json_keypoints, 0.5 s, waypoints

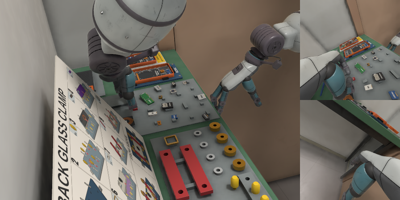R 351 -147 676, -9 -2 -100, 99 3 -9, 119, tips 21 -14 152, 30 130 154, 6 130 154. L 693 75 878, -12 -3 -99, -27 96 0, 1, tips 24 -42 133, 27 -74 135, 9 -54 93. Base. Camera 585 902 1407, 6 -84 -54, -99 1 -11
{"right": {"points": [362.1, -144.9, 795.7, 281.6, -149.4, 682.9, 419.9, -144.7, 669.7], "thumb": [21.3, -13.7, 151.9], "index": [29.9, 129.6, 153.6], "middle": [5.8, 130.3, 154.5]}, "left": {"points": [707.2, 78.6, 997.1, 690.1, 85.3, 878.0, 695.9, 64.6, 877.9], "thumb": [24.5, -42.2, 133.5], "index": [27.1, -74.0, 135.2], "middle": [8.8, -54.3, 92.7]}, "base": [0.0, 0.0, 0.000]}

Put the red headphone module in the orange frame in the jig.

{"right": {"points": [362.4, -144.6, 796.1, 282.1, -149.2, 683.2, 420.4, -144.5, 670.1], "thumb": [21.2, -13.5, 151.9], "index": [30.0, 129.5, 153.6], "middle": [5.7, 130.2, 154.5]}, "left": {"points": [703.5, 78.7, 974.7, 686.6, 85.1, 855.6, 692.4, 64.4, 855.6], "thumb": [24.4, -42.2, 132.7], "index": [27.1, -73.8, 135.0], "middle": [8.8, -54.3, 92.8]}, "base": [0.0, -0.1, 0.000]}
